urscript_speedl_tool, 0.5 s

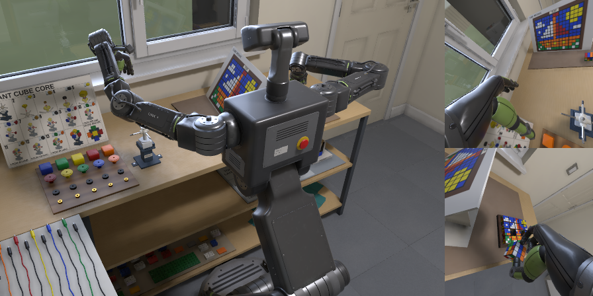R 350 876 1669, 16 99 -2, 9 0 100, 18, tips 17 24 107, 17 70 107, 7 45 63, -10 42 56, -22 42 51. L -369 747 1514, 0 100 1, -27 1 -96, 96, tips 15 12 123, 21 -106 124, 4 -106 125, -13 -107 122, -28 -104 102. Base. Camera 1086, 2 58 82, 100 -3 0

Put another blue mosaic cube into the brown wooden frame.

speedl(in_tool([-0.046, 0.228, 0.143, 0.22, 0.01, 1.27]), a=5) # right
rq_move(247) # right
set_thumb([0.000, 0.000, 0.000]) # right
set_index([0.000, 0.000, 0.000]) # right
set_middle([0.000, 0.000, 0.000]) # right
set_ring([0.000, 0.000, 0.000]) # right
set_little([0.000, 0.000, 0.000]) # right
speedl(in_tool([0.000, 0.000, 0.000, 0.00, 0.00, 0.00]), a=5) # left
rq_move(0) # left
set_thumb([0.000, 0.000, 0.000]) # left
set_index([0.000, 0.000, 0.000]) # left
set_middle([0.000, 0.000, 0.000]) # left
set_ring([0.000, 0.000, 0.000]) # left
set_little([0.000, 0.000, 0.000]) # left
set_base([0.000, 0.000, 0.000])
